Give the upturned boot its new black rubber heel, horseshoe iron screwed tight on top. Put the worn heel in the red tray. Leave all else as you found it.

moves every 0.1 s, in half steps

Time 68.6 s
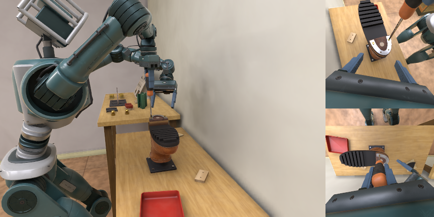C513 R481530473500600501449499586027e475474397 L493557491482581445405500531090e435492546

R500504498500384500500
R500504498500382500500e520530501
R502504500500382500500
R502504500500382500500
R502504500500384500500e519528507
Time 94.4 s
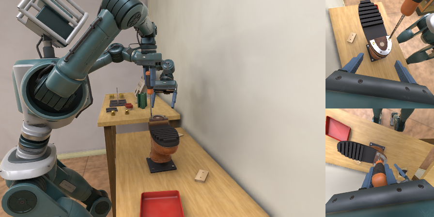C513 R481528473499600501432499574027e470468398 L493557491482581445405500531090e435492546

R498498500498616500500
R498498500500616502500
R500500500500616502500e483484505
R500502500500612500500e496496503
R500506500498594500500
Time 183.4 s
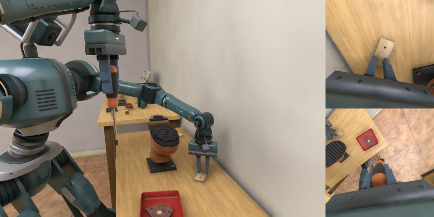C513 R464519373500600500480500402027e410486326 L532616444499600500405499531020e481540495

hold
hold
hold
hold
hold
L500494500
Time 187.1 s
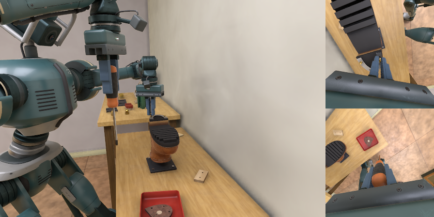C513 R464519373500600500480500402027e410486326 L480561474499600500405499531007e462517545

L499506496
L500506498
L500506500
hold
hold
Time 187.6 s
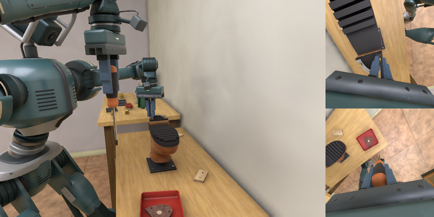C513 R464519373500600500480500402027e410486326 L480563473499600500405499531007e462517545

hold
L500504502
L500508502
L500508502
L500506500
hold
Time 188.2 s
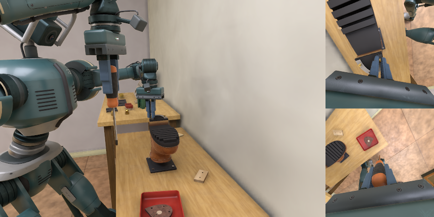C513 R464519373500600500480500402027e410486326 L480564473499600500405499531007e462518545

hold
hold
L500500500500500500512
hold
hold
hold
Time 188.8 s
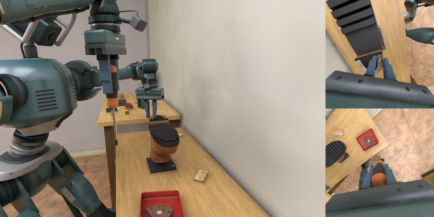C513 R464519373500600500480500402027e410486326 L480564473499600500405499531019e462518545

L500496500
L500492500
L500482500e500484498
L500470500e500480498
L500462500e501484496
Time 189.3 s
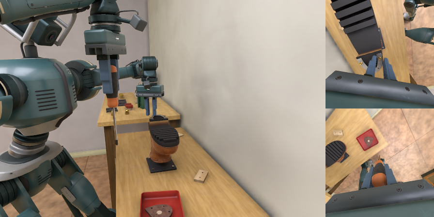C513 R464519373500600500480500402027e410486326 L480560473499600500405499531019e462515545

L500462500
L500468500
hold
hold
hold
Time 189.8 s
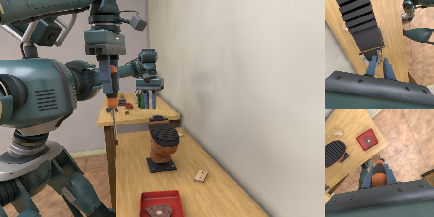C513 R464519373500600500480500402027e410487326 L480554473499600500405499531019e462513544

hold
B500500501
B500501507
B501503517
B502504530
L500500502 B503506542
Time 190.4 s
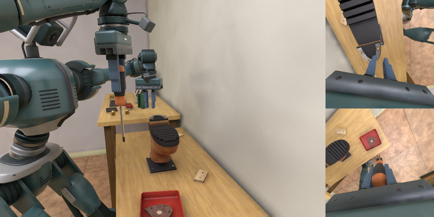C513 R468519378500600500485500401027e415487329 L479554479499600500404499527019e458513549

B503507554
B503509562
B504510570
B504511576
B504511579
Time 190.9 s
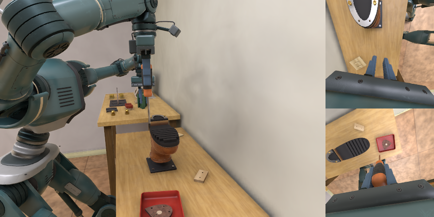C513 R484519409500600500511500401027e443486345 L470554509499600500400499501019e434513569

B504511579
B504511578
B504511576
B504510571
B504509563
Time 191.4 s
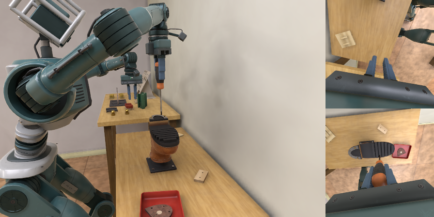C513 R492519445500600500537500407027e471486373 L451554537499600499404499474019e399513585

B503507554
B502506543
B501504532
B501503519
hold
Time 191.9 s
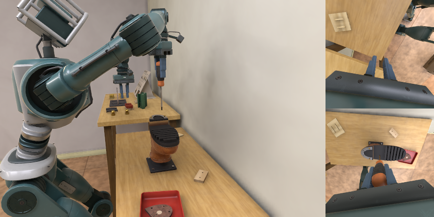C513 R492519461500600500548500413027e482486389 L440554548499600499408499462019e380513589

hold
hold
hold
hold
R485498519500498500500 L526486472490512502540
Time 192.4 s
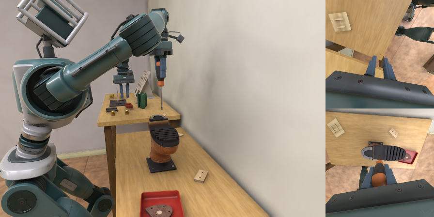C513 R493519461500600500548500412027e482486389 L440554547499600499407499462019e380513589

R465502538500494500500 L553474441481522505540
R448518555498492500500 L571480422477528506540
R445532559498492500500 L572496420476528504540
R458532545498494498500 L572504420474528502540
R479522523500496500500 L574506419474528502540
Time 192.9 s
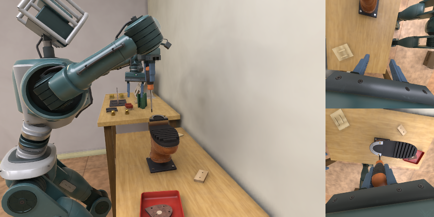C513 R481524473501600498554498416027e483485400 L459551527492597478401489488062e402513584

L574510418474526500533
R500502500 L574512418473526498500
R500500500 L573512422473526496500
L573512422473526496500
L574514419473524496500
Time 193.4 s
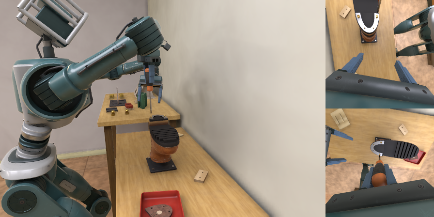C513 R480525473500600499554499416027e483486400 L478554506486590458401491514090e423518571

L573514422473524494500
L562512434477520494500
L550510446481516495500
L535508464487510496500
L521506478491506497500
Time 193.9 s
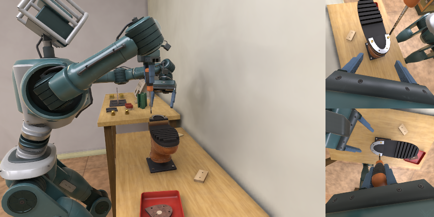C513 R481525473500600499554499416027e483486400 L492557492482582446405498530090e436524556

L509502493
L502500498
hold
hold
R500508500500454500500e504508499
R500518500500414500500e510520498
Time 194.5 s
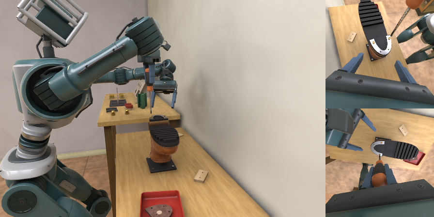C513 R481526473500600499563499422027e484487400 L493557491482582445405499530090e436524555

R500520500500432500500
R500514500500474500500
R500508500 L500500500
R500506500500508500500
R500506500500546500500
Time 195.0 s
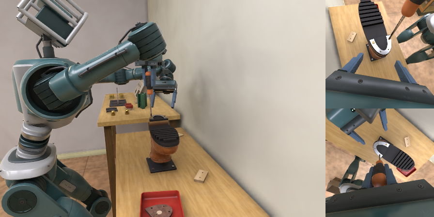C513 R480529473500600499583499444027e485489400 L493557492482582445405499530090e436524555

R502506500500590500500
R502506500500612500500e487476494
R502506500498618500500
R502506500498618500500
R502506498498618500500e485474496
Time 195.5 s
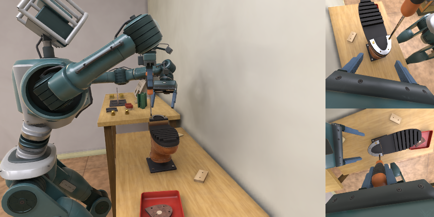C513 R481529473499600499506499400027e482484399 L493557492482582445405499530090e436524555

R502506498498618500500
R502506498498618500500e481470497
R502506498498618500500
R500506498498618500500
R500506498498618500500e478470499
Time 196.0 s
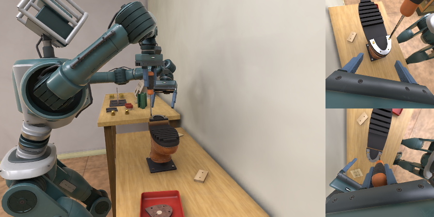C513 R481529473499600500416499445027e478477397 L493557491482582445405499530090e436524555

R500506498498618500500
R500506498498618500500
R500506498498618502500e474468504
R500506498498618502500
R498506500498618500500
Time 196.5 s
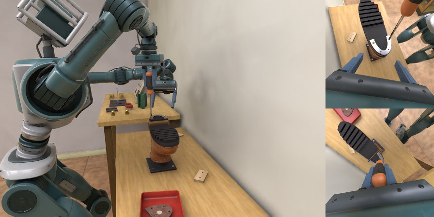C513 R481529473499600502411498545027e471469397 L493557491482582445405499530090e436524555

R498504500498618500500e465466512
R498504500498618502500
R500504500500618502500e475478508
R500504500500616502500e490490504
R500502500500618502500e496494503
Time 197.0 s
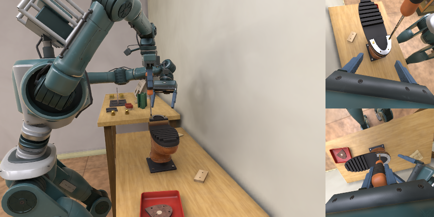C513 R481529473500600501493499600027e465463399 L493557491482582445405499530090e436524555

R500502502500618502500e500500502
R498502502500618500500e502502502
R500504502500610500500e506506501
R500504500500570500500
hold
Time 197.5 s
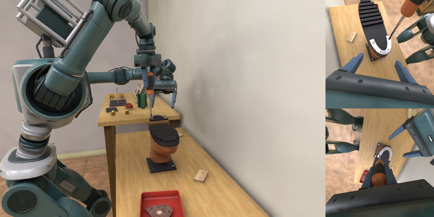C513 R480529473501600500576499565027e465463400 L493557491482582445405499530090e436524555

R500502500500504500500
hold
hold
R500496500
R500492500500492500500
R500492500500452500500
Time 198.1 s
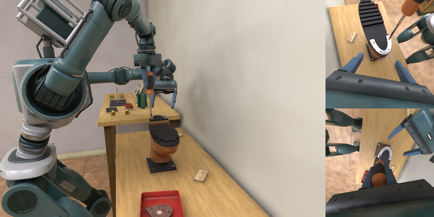C513 R480529473501600500576499565027e464463400 L493557492482582445405499530090e436524555

R500496500500410500500
R502500498500390500500
R502500500500386500500
R500500500500384500500
R500500500502384500500
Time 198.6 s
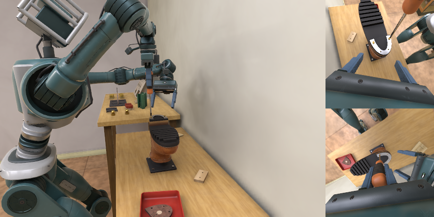C513 R480528473500600501493499600027e473471397 L493557491482582445405499530090e436524555

R502500500502384500500e524530496
R502500498500384500500
R500500500500384500500
R500500500502384500500
R500500500502384500500e517526503
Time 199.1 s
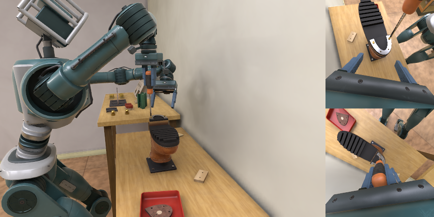C513 R481528473499600501410499544027e479480397 L493557492482582445405499530090e436524555

R500500500500386498500
R500500502500386498500
R500500502500384500500
R502500502500384500500e515524508
R500500500500384500500
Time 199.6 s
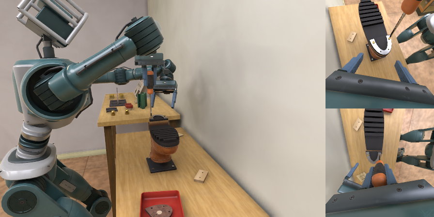C513 R481528473499600500417499445027e483487399 L493557492482582445405499530090e436524555

R498500500500384500500
R498500500500384500500e511522508
R500500502500384500500
R500500502500384500500e500502502
R500502500500384500500e500500500
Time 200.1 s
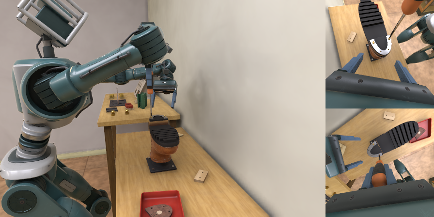C513 R481528473500600499506499400027e486491401 L493557491482582445405499530090e436524555

R498502500500388500500e502504500
R498506500500406500500e500500498
R498510500500438500500
R500508498500508500500e495490495
R502504500500572500500e491482495
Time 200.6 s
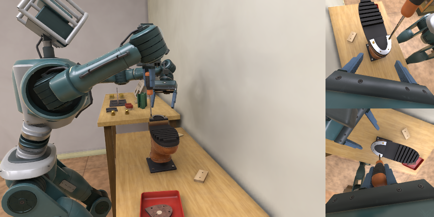C513 R480529473500600499562499421027e486491400 L493557492482582445405499530090e436524555

R502504500498606500500
R502504500498612500500
R502504498498614500500e487476494
R502504498498616500500
R502504498498614500500
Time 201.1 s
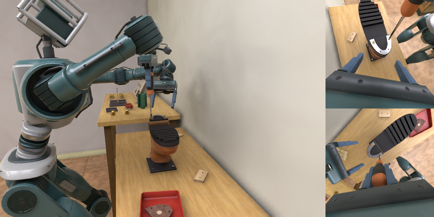C513 R481529473499600500480499402027e483485399 L493557492482582445405499530090e436524555

R502504498498614500500e485472494
R502504498498614500500
R500504498498614500500
R500504498498612500500
R500504498498612500500
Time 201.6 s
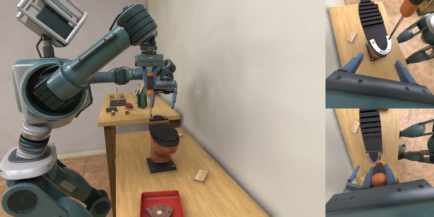C513 R481529473499600501403499474027e479479397 L493557491482582445405499530090e436524555

R500504498498614500500
R500504498498612500500
R500504498498612500500e476470502
R500504498498612500500
R498504500498614500500
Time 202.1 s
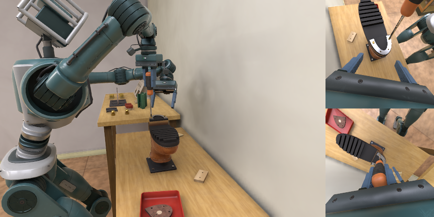C513 R481529473500600502426499567027e474472397 L493557492482582445405499530090e436524555

R500504500498614500500e471466509
R500504500498612502500
R500504500498612502500
R498504500498614500500
R498504500498612500500e475476510
